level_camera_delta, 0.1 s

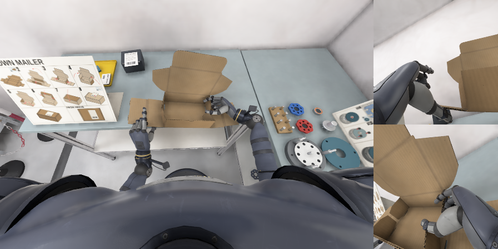R 100 535 354, -98 21 -7, -8 -6 99, 29, tips 28 20 124, 18 84 126, 6 44 73, -10 40 65, -21 39 59. L -157 489 268, 14 8 99, 15 98 -10, 72, tips 16 12 123, 15 -106 124, 6 -44 74, -10 -41 66, -21 -39 59. Base. Head -2 64. Camera 1448, 0 90 44, 100 0 0

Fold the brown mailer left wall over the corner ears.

R499512497499499500510t486490500i497500500m500500499r500500500l500500500 L515500500504498531499t501500500i500500500m500500500r500500500l500500499 B500500500
